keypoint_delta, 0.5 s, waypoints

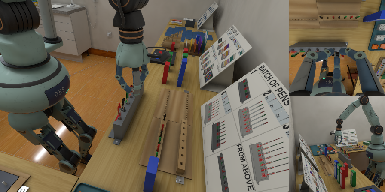R -14 284 387, 6 100 -4, -71 2 -71, 17, tips 0 -16 146, 14 8 146, -14 8 147. Base. Camera 1270, 4 62 78, 100 -6 0

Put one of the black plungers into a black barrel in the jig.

R605557531493500510488500503t500500501i501501500m500500500 B500500500
